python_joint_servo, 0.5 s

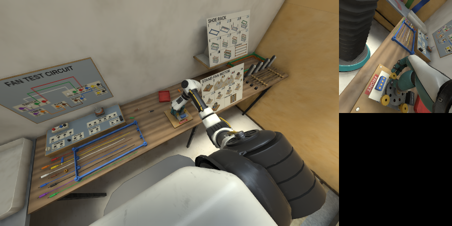R joints 18 28 85 65 -101 -83, 424 -309 896, 0 0 -100, 2 100 0, 17, tips 16 31 125, 24 64 126, 6 63 125, -10 40 57, -22 41 52. Torso joints 459. Base. Head -29 55. Camera 55 -37 1553, 50 -28 -82, -49 -87 0
arm.servo_j([0.316, 0.485, 1.477, 1.129, -1.771, -1.448])
arm.gripper.move(0.017)
arm.move_thumb(0.016, 0.031, 0.125)
arm.move_index(0.024, 0.064, 0.126)
arm.move_middle(0.006, 0.063, 0.125)
arm.move_ring(-0.010, 0.040, 0.057)
arm.move_little(-0.022, 0.041, 0.052)
torso.move(0.459)
base.move(0.000, 0.000, 0.000)
head.move(-0.507, 0.958)

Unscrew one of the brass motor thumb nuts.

arm.servo_j([-0.052, 0.495, 1.891, 0.709, -1.190, -0.331])
arm.gripper.move(0.023)
arm.move_thumb(0.016, 0.028, 0.124)
arm.move_index(0.024, 0.066, 0.125)
arm.move_middle(0.006, 0.066, 0.124)
arm.move_ring(-0.010, 0.040, 0.062)
arm.move_little(-0.022, 0.039, 0.057)
